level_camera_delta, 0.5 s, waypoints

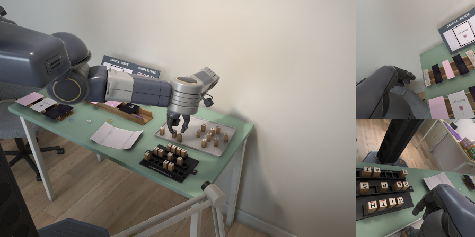R 0 726 960, -1 100 0, -97 -1 -24, 11, tips 15 28 124, 15 65 125, 6 43 74, -10 40 66, -22 39 60. L -678 480 1219, 0 100 0, -30 0 -95, 96, tips 15 12 123, 21 -106 124, 4 -106 125, -13 -107 122, -28 -104 102. Base. Camera 801, 0 57 82, 100 0 0

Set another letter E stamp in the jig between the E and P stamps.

R508514524500476500500t500499500i500500500m500500500r500500500l500500500 L500500500500500500500 B500500500
